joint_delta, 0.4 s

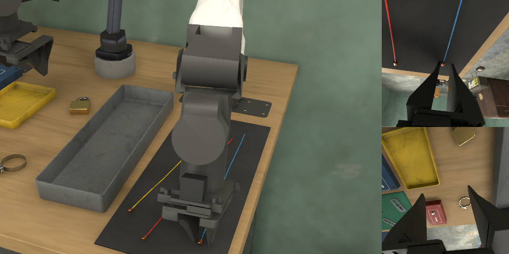R joints 46 26 71 86 91 47, 278 -32 931, -1 -5 -100, 0 100 -5, 75. L joints -10 24 100 34 89 -9, 468 377 817, 38 6 -92, -3 100 5, 19. Camera 886 493 1285, -79 -26 -55, -32 95 2

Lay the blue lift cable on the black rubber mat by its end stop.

L498436487581487497550
